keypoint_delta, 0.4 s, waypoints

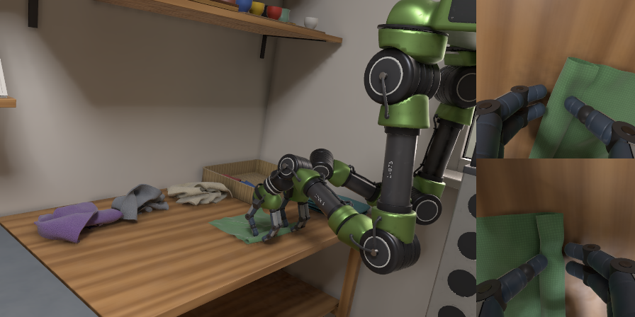R 240 510 1299, 0 100 0, 73 0 -68, 19, tips 0 -18 144, 12 19 146, -12 18 146. L 138 509 1195, -1 100 0, -84 0 55, 20, tips 0 19 144, 12 -18 145, -12 -18 145. Base. Camera 533, 3 23 97, 99 -13 0

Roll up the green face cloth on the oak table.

R500503500496500503503500496t500498501i500500501m500501501 L500502501496501502503501497t500502502i500500501m500500501 B500500500
